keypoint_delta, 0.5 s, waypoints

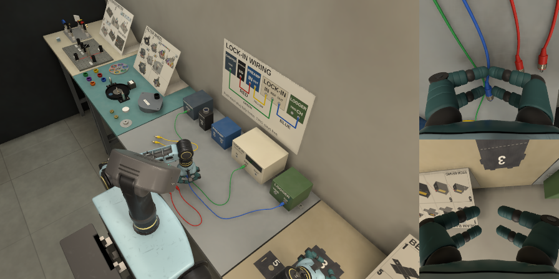R 373 999 387, 72 57 40, -48 0 88, 24, tips 19 -20 109, 19 20 109, -19 19 109, -19 -20 109. L -101 1170 862, 0 100 1, -97 1 -26, 0, tips 19 6 109, 19 -8 109, -19 -13 109, -19 11 109. Base. Camera 1194, 0 72 70, 100 0 0

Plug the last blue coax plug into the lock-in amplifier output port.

R500500500502500496497500504t500500500i500500500m500501500r500500500 L504476499499499501499499500t500497498i500504497m500503498r500497498 B500500500
